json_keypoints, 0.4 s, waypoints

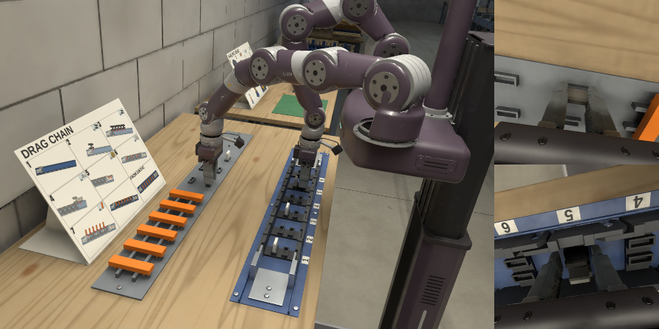R 233 -156 36, 0 0 -100, 1 100 0, 42. L 524 -67 32, 0 0 -100, 1 100 0, 27. Base. Camera 164 1043 656, 19 -88 -44, -97 -25 7
{"right": {"points": [232.9, -156.4, 156.2, 232.9, -187.4, 36.2, 233.2, -125.5, 36.2]}, "left": {"points": [524.3, -66.9, 151.9, 524.1, -44.0, 31.8, 523.7, -91.0, 32.0]}, "base": [0.0, 0.0, 0.000]}

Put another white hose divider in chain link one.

{"right": {"points": [280.5, -175.8, 188.9, 280.6, -206.8, 68.9, 280.9, -144.9, 68.9]}, "left": {"points": [506.1, -49.8, 192.5, 505.9, -40.3, 72.5, 505.7, -60.3, 72.5]}, "base": [0.0, 0.1, 0.000]}
